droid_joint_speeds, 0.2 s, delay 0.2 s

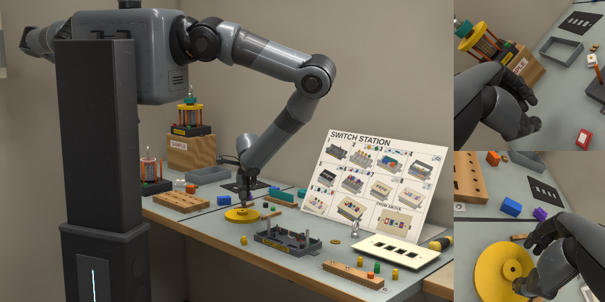R joints 15 76 -85 117 -30 -33 97, 340 -209 66, 0 0 -100, 93 37 0, 48, tips 17 15 124, 26 79 125, 6 79 125, -13 40 67. L joints 47 83 -67 88 119 -36 -44, 578 404 218, 0 -1 -100, -74 67 -1, 17, tips 16 -30 123, 25 -64 125, 6 -63 124, -13 -40 66. Torso joints 894. Base. Camera -1151 -834 581, 89 41 -21, 42 -91 -1

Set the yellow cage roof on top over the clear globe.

[0.00, -0.20, -0.09, -0.27, -0.21, 0.03, 0.19, 0.50, 0.000, 0.000, 0.000, 0.000, 0.000, 0.000, 0.000, 0.000, 0.000, 0.000, 0.000, 0.000, -0.01, -0.01, 0.00, -0.01, 0.00, 0.01, -0.01, 0.82, 0.000, 0.000, 0.000, 0.000, 0.000, 0.000, 0.000, 0.000, 0.000, 0.000, 0.000, 0.000, 0.007, 0.000, 0.000, 0.00]
